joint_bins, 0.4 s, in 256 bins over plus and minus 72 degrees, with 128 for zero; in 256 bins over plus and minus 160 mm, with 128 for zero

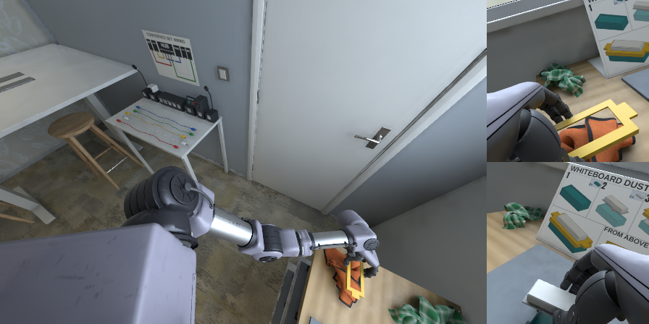R joints -19 2 116 1 -52 32, 406 -263 87, 19 31 -93, 91 -41 5, 28, tips 15 25 124, 22 68 125, 5 68 125, -12 41 59, -28 39 53. L joints 33 -8 62 27 -71 -25, 614 75 109, -19 -30 -94, -85 53 0, 52, tips 15 -13 124, 24 -80 125, 5 -80 125, -12 -43 56, -28 -40 50. Torso joints 524. Base. Camera 169 74 870, 8 60 -79, 99 -13 0

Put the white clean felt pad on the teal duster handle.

120 124 130 110 132 147 72 128 127 128 128 129 128 128 129 129 128 128 131 128 127 130 128 128 128 128 128 128 100 128 128 128 128 128 128 128 128 128 128 128 128 128 128 128 128 128 128 128
